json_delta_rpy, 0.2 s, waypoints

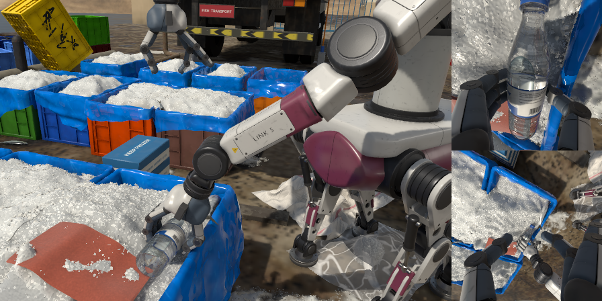R 587 -276 657, 0 2 -100, -97 25 1, 48, tips 0 -34 145, 23 101 131, 0 32 146, -23 102 129. L 678 -47 321, 31 -28 -91, -62 67 -42, 54, tips 0 36 144, 23 -36 147, 0 -36 147, -23 -36 146. Camera 906 589 809, -46 -80 -38, -88 48 4

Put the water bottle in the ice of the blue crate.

{"right": {"position": {"x": 0.8, "y": 0.1, "z": -1.0}, "rotation": {"roll": 0.0, "pitch": 0.1, "yaw": 0.0}, "grip": 0.39, "thumb": {"thumb_x": 0.0, "thumb_y": -0.4, "thumb_z": 0.2}, "index": {"index_x": 0.0, "index_y": 2.9, "index_z": -2.8}, "middle": {"middle_x": 0.0, "middle_y": 0.2, "middle_z": 0.2}, "ring": {"ring_x": 0.0, "ring_y": -0.4, "ring_z": 0.1}}, "left": {"position": {"x": -0.5, "y": 0.0, "z": -4.5}, "rotation": {"roll": 0.4, "pitch": 0.2, "yaw": 0.0}, "grip": 0.30, "thumb": {"thumb_x": 0.0, "thumb_y": -21.6, "thumb_z": -5.1}, "index": {"index_x": 0.0, "index_y": 12.5, "index_z": -1.9}, "middle": {"middle_x": 0.0, "middle_y": 12.4, "middle_z": -1.8}, "ring": {"ring_x": 0.0, "ring_y": 12.3, "ring_z": -1.8}}}
